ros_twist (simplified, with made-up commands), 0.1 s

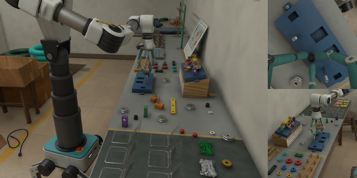R 428 247 78, 2 0 -100, -58 82 -1, 18, tips 0 -18 199, 11 6 198, -14 7 199. Base. Camera 740 -943 544, -29 86 -42, 95 32 0

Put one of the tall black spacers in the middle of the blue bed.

twist: {linear: {x: 0.016, y: -0.089, z: 0.087}, angular: {x: -0.01, y: 0.08, z: 0.08}}
gripper: {position: 0.035}
thumb: {thumb_x: 0.000, thumb_y: -0.026, thumb_z: 0.000}
index: {index_x: 0.028, index_y: 0.023, index_z: 0.010}
middle: {middle_x: -0.039, middle_y: 0.025, middle_z: 0.001}
cmd_vel: {linear: {x: 0.000, y: 0.000}, angular: {z: 0.00}}
